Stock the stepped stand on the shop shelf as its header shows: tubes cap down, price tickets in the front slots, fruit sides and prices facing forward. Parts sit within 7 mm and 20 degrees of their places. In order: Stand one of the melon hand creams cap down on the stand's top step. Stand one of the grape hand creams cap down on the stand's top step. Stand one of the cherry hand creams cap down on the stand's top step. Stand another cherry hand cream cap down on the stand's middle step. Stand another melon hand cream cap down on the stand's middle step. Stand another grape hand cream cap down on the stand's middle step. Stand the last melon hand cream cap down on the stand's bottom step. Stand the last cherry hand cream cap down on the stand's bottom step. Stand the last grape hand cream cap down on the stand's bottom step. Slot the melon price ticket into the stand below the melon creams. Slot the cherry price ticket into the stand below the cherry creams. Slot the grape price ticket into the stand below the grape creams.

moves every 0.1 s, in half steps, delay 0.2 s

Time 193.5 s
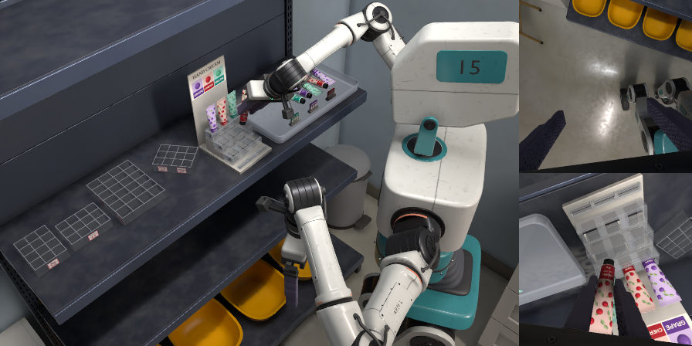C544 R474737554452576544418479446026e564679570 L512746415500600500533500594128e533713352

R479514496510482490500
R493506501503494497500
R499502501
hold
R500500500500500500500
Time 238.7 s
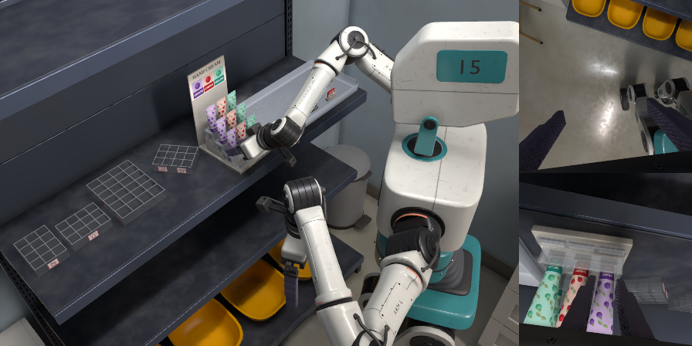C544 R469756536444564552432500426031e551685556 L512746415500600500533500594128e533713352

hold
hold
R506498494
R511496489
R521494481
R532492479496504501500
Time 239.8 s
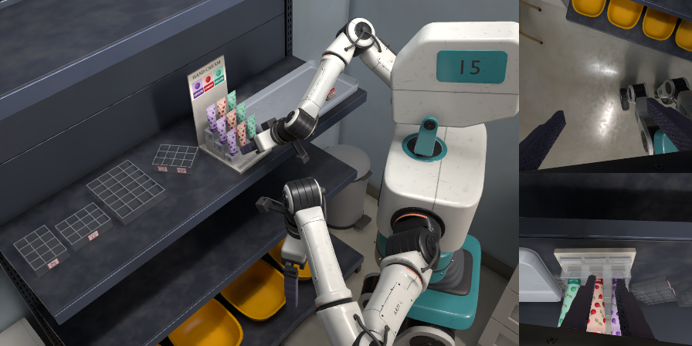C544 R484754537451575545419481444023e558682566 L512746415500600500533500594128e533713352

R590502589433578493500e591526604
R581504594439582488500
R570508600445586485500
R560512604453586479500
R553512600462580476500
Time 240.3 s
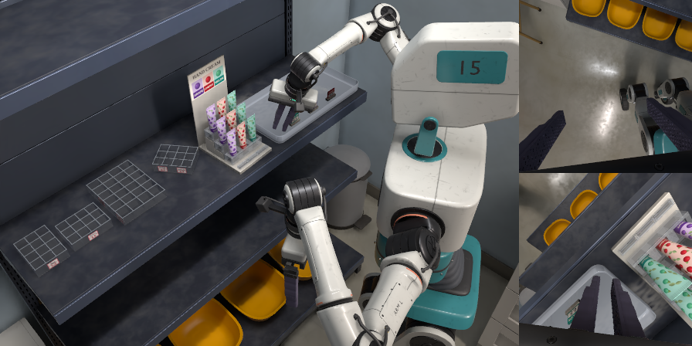C544 R507754562480596518407476528018e581691593 L512746415500600500533500594128e533713352

R539508575474560480500
R524506547486538486500e513508510
R511502523494518492500e504498501
hold
hold
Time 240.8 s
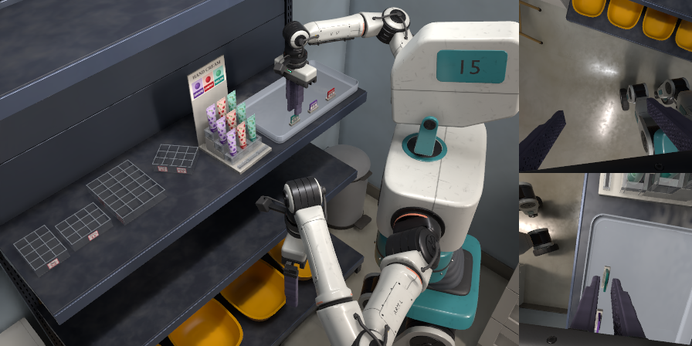C544 R516756579500600499430500571018e588696599 L512746415500600500533500594128e533713352

hold
R497510500
R497522500
R499530499
R500530500
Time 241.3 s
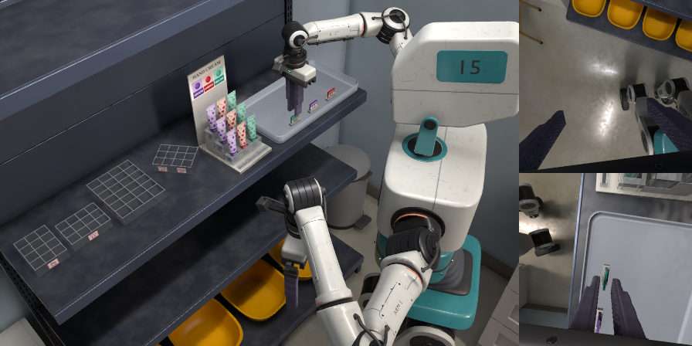C544 R516758579500600500430500571018e588697599 L512746415500600500533500594128e533713352

R500524500
R500516500
R500508500
hold
hold
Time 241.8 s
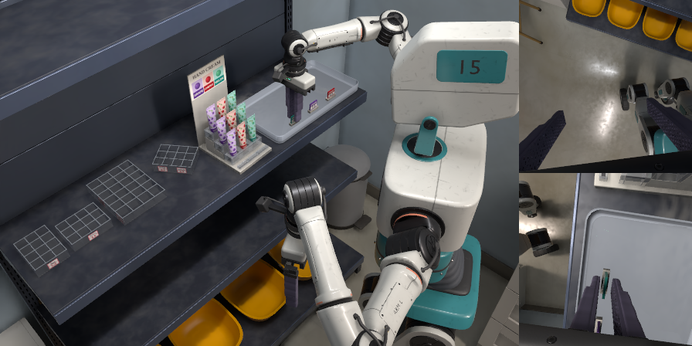C544 R516764579500600500430500571018e588699600 L512746415500600500533500594128e533713352

R500500500501500501482
hold
hold
hold
hold
hold
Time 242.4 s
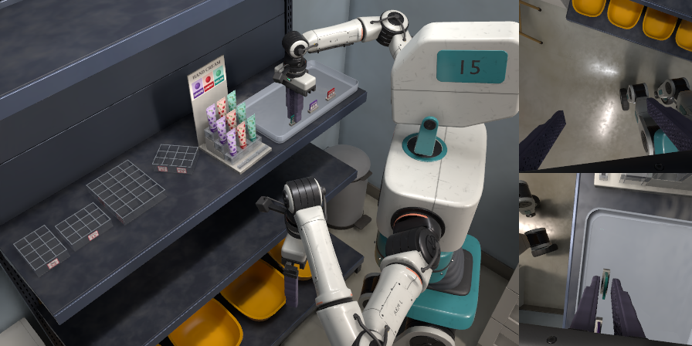C544 R516764579500600501430499571005e588699600 L512746415500600500533500594128e533713352

R500498500
R500490500
R499478499
R494466489499498501500
R487458476497498503500
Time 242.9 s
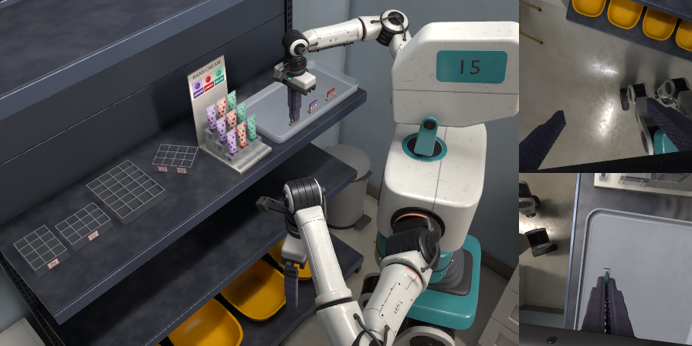C544 R516762579500600501430499571003e588698600 L512746415500600500533500594128e533713352

R470464451496498504500
R454478427493498504500e455476469
R444488411493496504500e447478462
R439492408493496507500e443484461
R434496410492496509500
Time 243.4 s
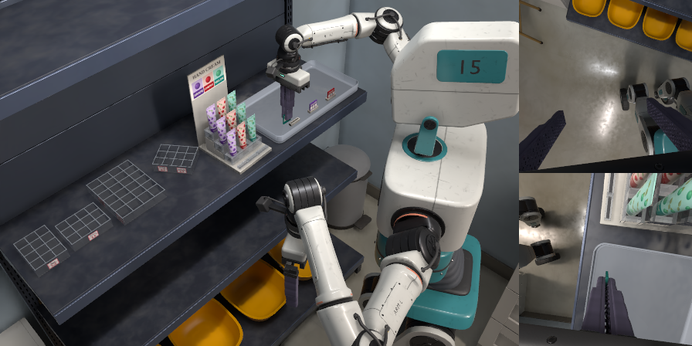C544 R506754563497600496428500570003e579693593 L512746415500600500533500594128e533713352

R436500420492498509500
R449512441493498507500
R463520463
R480522486
R491516497500500503500
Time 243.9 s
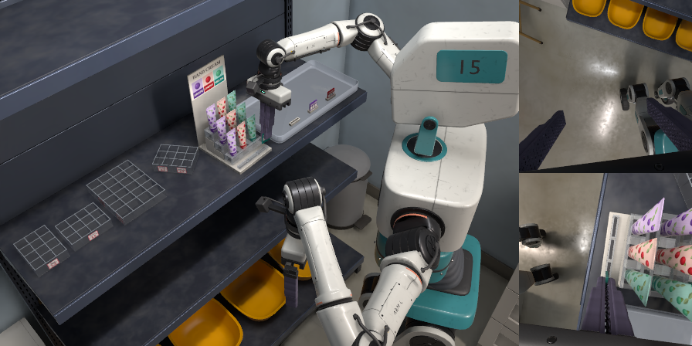C544 R491755545491599490426500568003e565693584 L512746415500600500533500594128e533713352

R499510501
hold
hold
hold
R500502500499500499500
R500506500
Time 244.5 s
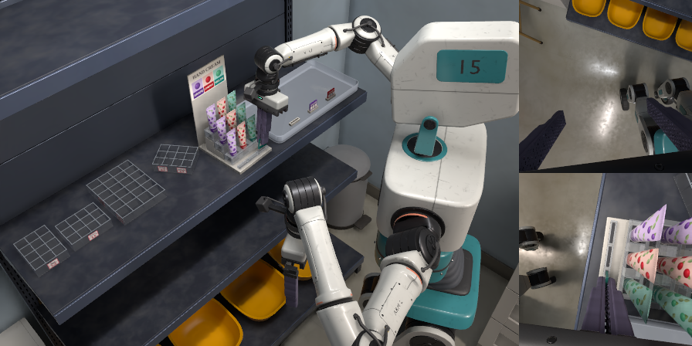C544 R490758545490599490426499568003e564694584 L512746415500600500533500594128e533713352

R500508500
hold
R500504503
R499504504
R499504504
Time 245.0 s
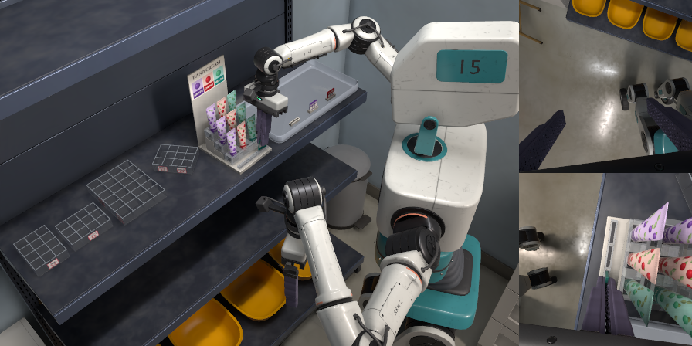C544 R490759545491599490426500568003e564695584 L512746415500600500533500594128e533713352

R500504503503500497500
R500510500513500490500
R497514497520500483500
R497510497515500487500
hold
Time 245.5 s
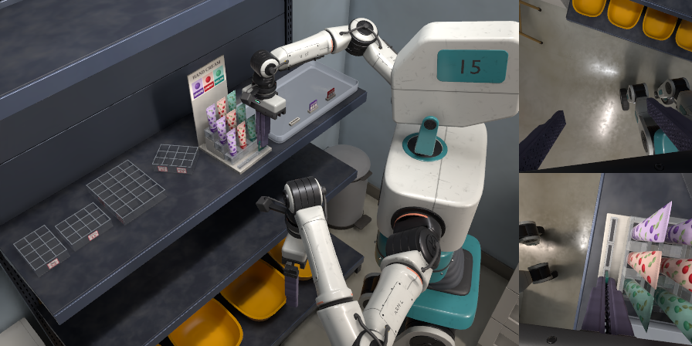C544 R490761545498600498426500568003e559694579 L512746415500600500533500594128e533713352

hold
R500500500
R499500499500500500510
R500500500500500500509
hold
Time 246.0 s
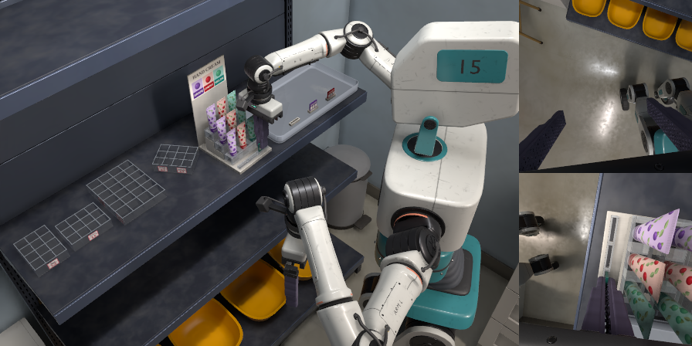C544 R490762545500600500426500568003e558694577 L512746415500600500533500594128e533713352

hold
R500498500
R500490500
R503476500
R510462504
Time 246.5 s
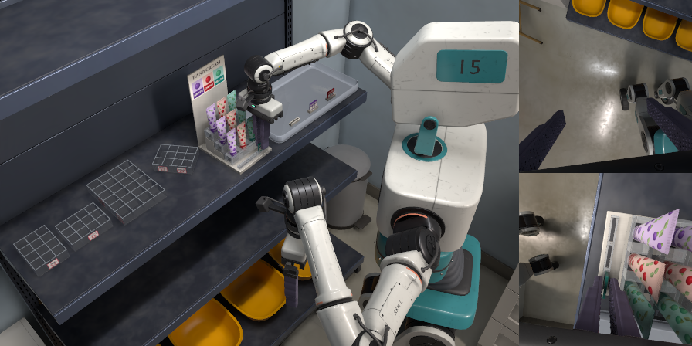C544 R490761545500600500426500568012e558694577 L512746415500600500533500594128e533713352

R524456515e524476507
R550466538
R574482559499502499506
R584496577
R585504590501502499500
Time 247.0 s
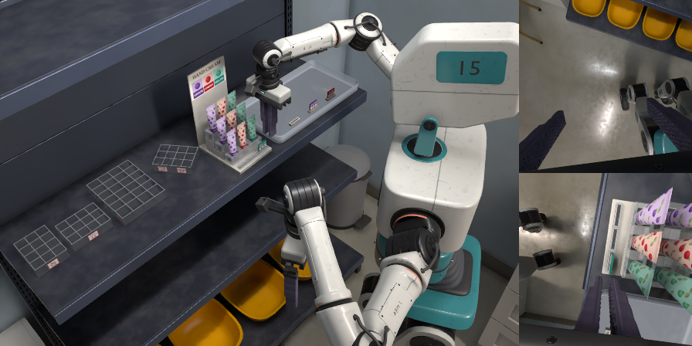C544 R500752552499600500427500568012e569690585 L512746415500600500533500594128e533713352

R581506597501502499500e592520560
R578506600e592524552
R580508601500502497500e589534546
R580510601e588540539
R578508600500502497500e584544532
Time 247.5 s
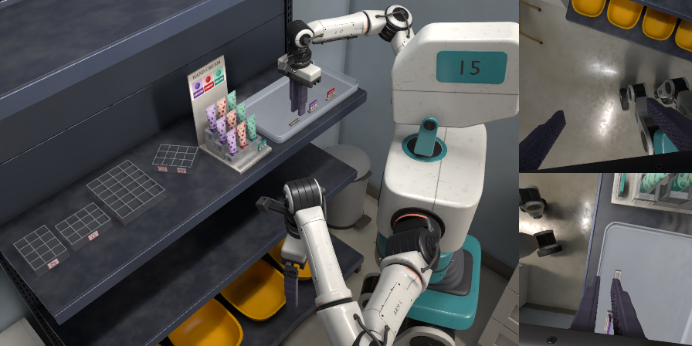C544 R523753579499600500428500569018e594697601 L512746415500600500533500594128e533713352

R578506600e579546525
R576508600501502499500e575548518
R570508591e565544511
R553506569501502499500
R533502544
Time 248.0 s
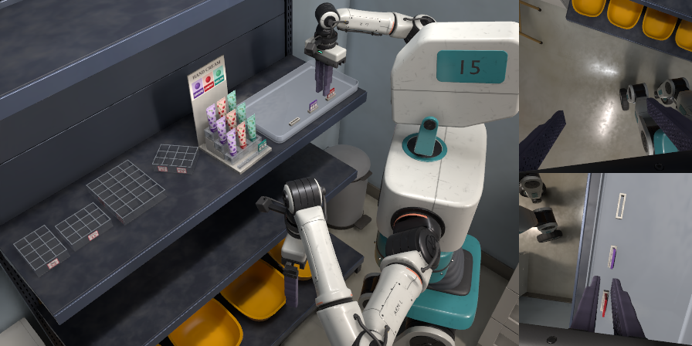C544 R543755605499600499429500570018e616710607 L512746415500600500533500594128e533713352

R516500521
R504500507
hold
hold
R500510500501502499500
R500522500
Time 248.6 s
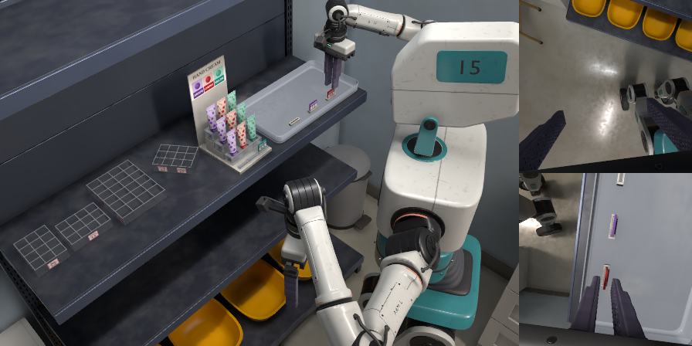C544 R548756611500600499429500571018e619712608 L512746415500600500533500594128e533713352

R499530501
R499532501
R500526500
R499516499500500500482
R500508500
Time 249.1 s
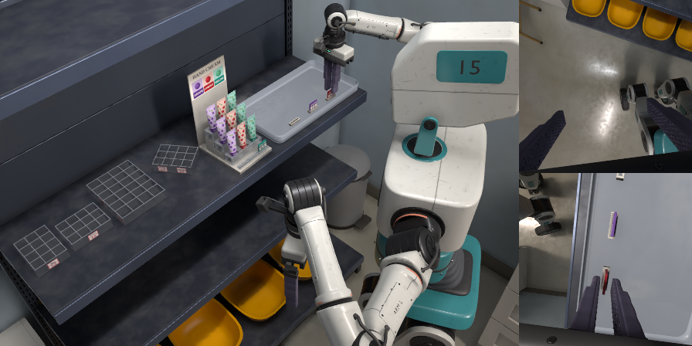C544 R548762611500600500430500571018e620715608 L512746415500600500533500594128e533713352

R500502500
hold
R500498500
R500488500
R497476497
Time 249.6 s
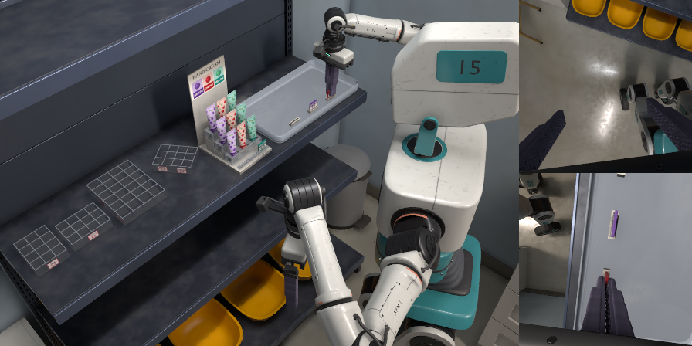C544 R548764611501600500430500572003e620715608 L512746415500600500533500594128e533713352

R490462485
R479454468499500501500
R457460441497498503500e465458493
R440472416496498504500e452452489
R431478401496498504500e441454486
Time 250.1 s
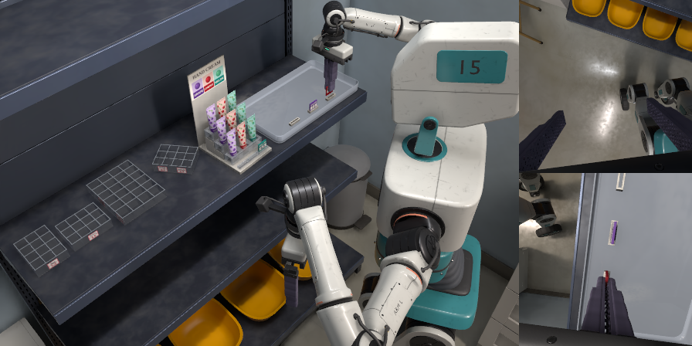C544 R544755606499600499430500571003e615709607 L512746415500600500533500594128e533713352

R427480397494498506500e436456482
R426482396493498507500e431456476
R427482394492498506500e429460472
R426482393492498506500e426462467
R424482394494496506500
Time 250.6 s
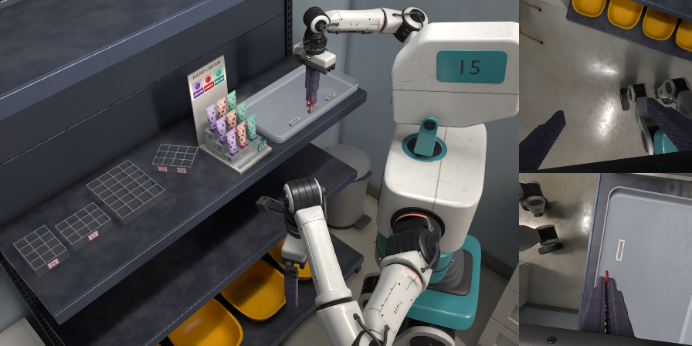C544 R525749578496600496428500570003e596696601 L512746415500600500533500594128e533713352

R422484397494496506500
R420490402494498506500
R413502409
R406512419497500506500e416492434
R409524433e423500435
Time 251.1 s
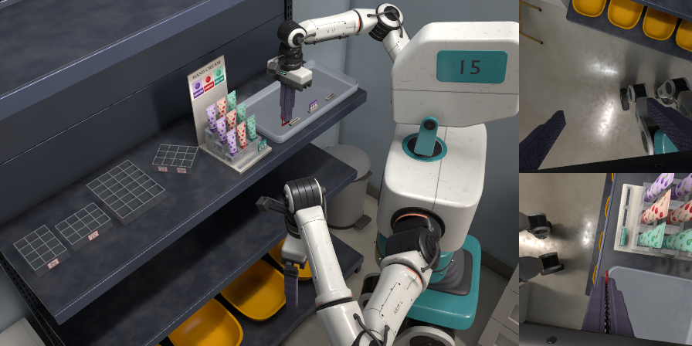C544 R504745551493599491427501568003e573689587 L512746415500600500533500594128e533713352

R422532448
R446540472
R470542493
R486534503
R494522506500500500500
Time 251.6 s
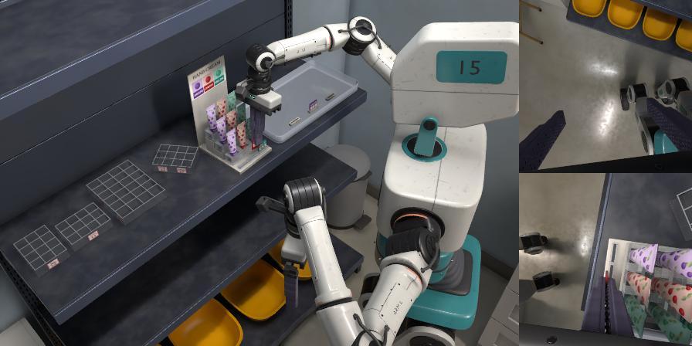C544 R485754536492599490427500568003e558692575 L512746415500600500533500594128e533713352

R499510504
hold
hold
R500500500
hold
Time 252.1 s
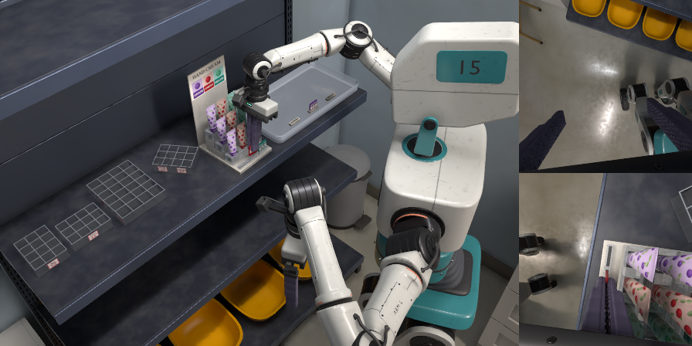C544 R483758537491599490427500568003e557693576 L512746415500600500533500594128e533713352

R500504500
R500508500
R500510500
hold
R500504503
R497502506
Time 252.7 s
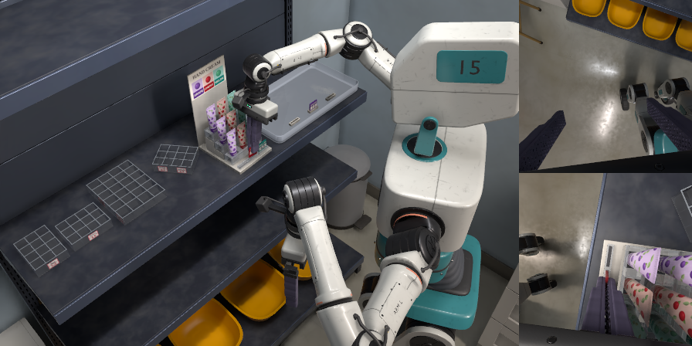C544 R483759537491599490427500568003e557694576 L512746415500600500533500594128e533713352

R499504504
R501506501504500499500
R500510500513500490500
R496512496520500483500
R497510497515500487500
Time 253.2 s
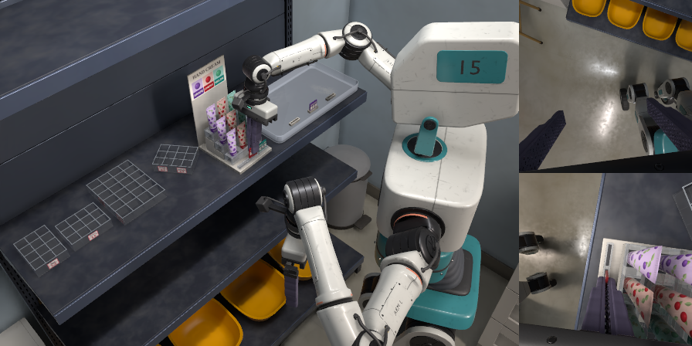C544 R483760537494600494427500568003e555694574 L512746415500600500533500594128e533713352

hold
hold
R500500500
R499500499500500500510
R499500499500500500509
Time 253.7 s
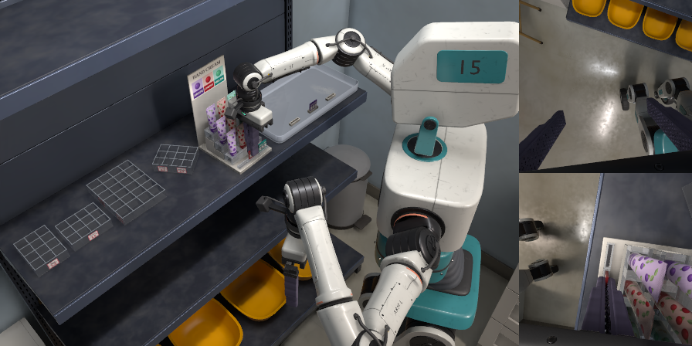C544 R483762537500600500427500568003e551694568 L512746415500600500533500594128e533713352

R500500500
hold
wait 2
R500498500
R500488500
R503476500
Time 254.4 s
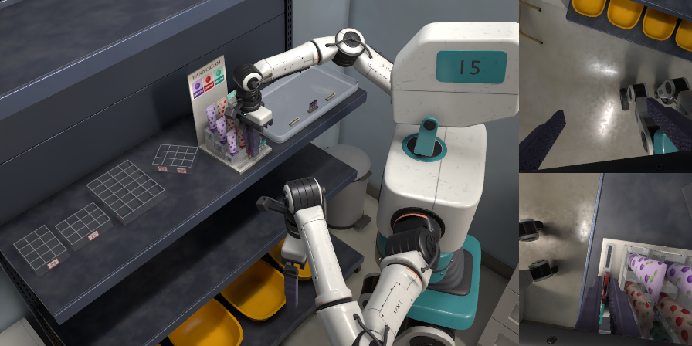C544 R483762537500600500427500568012e551694568 L512746415500600500533500594128e533713352

R514462506
R530454515
R561466532
R588482550499502499506e575476572
R599494567e590486580
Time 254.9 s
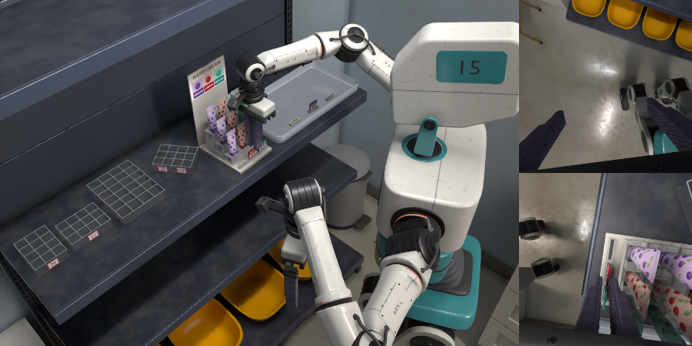C544 R488753539500600501427499568012e558689573 L512746415500600500533500594128e533713352

R595502580499504499500e594502579
R585508596e592516574
R574510607e588528567
R569512616501502499500e585532556
R567512617e582536548
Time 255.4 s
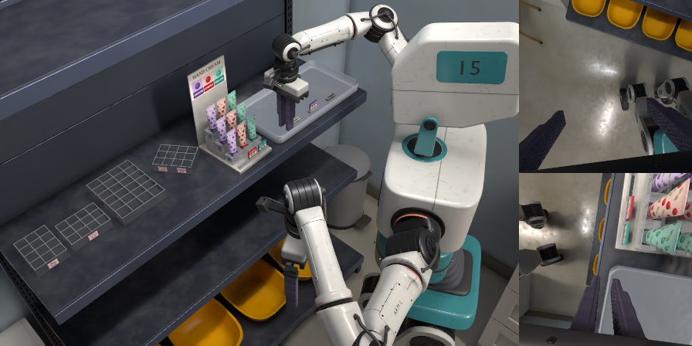C544 R512752561499600500428500569018e583691594 L512746415500600500533500594128e533713352

R563510613500502497500e577538539
R557510604500502497500
R544510580
R529506551501502499500
R513502524
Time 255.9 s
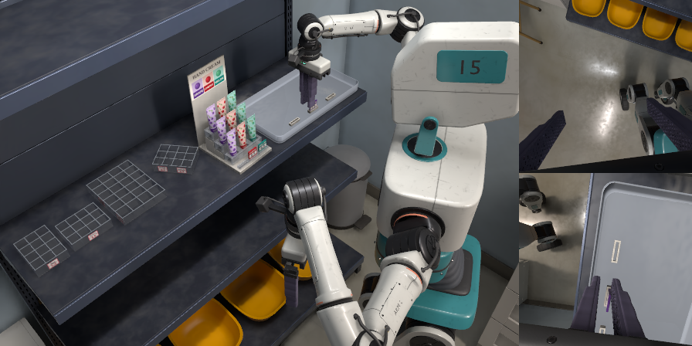C544 R529755590500600499429500571018e603701604 L512746415500600500533500594128e533713352

R503500508
hold
hold
R500512500
R500522500501500499500
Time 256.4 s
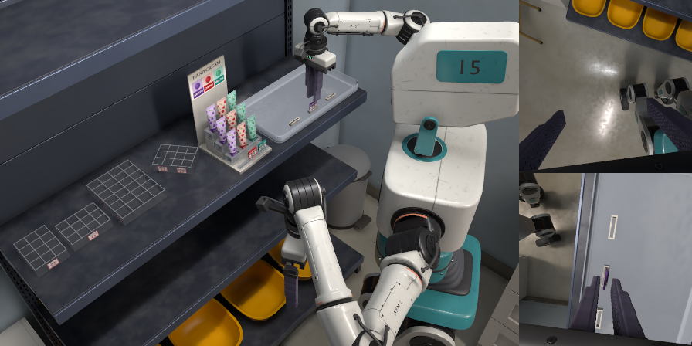C544 R532756595500600500430500571018e605702605 L512746415500600500533500594128e533713352

R500530500
R500532500
R500526500
R500516500500500500482
R500508500
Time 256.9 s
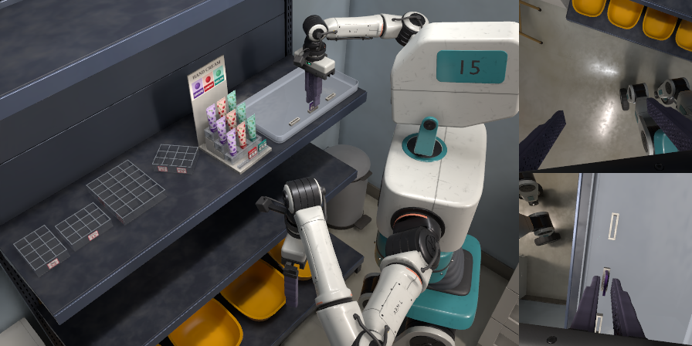C544 R532762595501600500430500571018e605705606 L512746415500600500533500594128e533713352

R500502500
hold
hold
hold
R500498500
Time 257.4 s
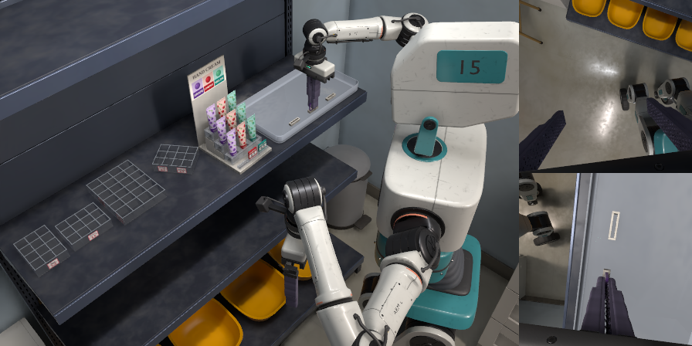C544 R532764595501600500430500571003e605705606 L512746415500600500533500594128e533713352

R500488500
R497476497
R489464486e490474490
R477456469499500501500
R457462441497500503500
